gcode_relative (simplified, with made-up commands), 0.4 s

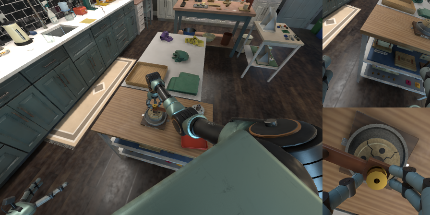R 614 -272 161, 0 0 -100, 34 94 0, 37, tips 0 -28 145, 12 26 146, -12 27 146. L 431 367 179, 65 -57 -50, -56 -81 18, 126, tips 0 75 145, 12 -74 147, -12 -74 147. Base. Head -30 52. Camera 118 -36 841, 53 -31 -79, -50 -87 0

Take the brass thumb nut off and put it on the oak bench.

T1 G91 G1 X-1.2 Y0.5 Z-0.3 A-0.1 B0.0 C-48.2 S37.6
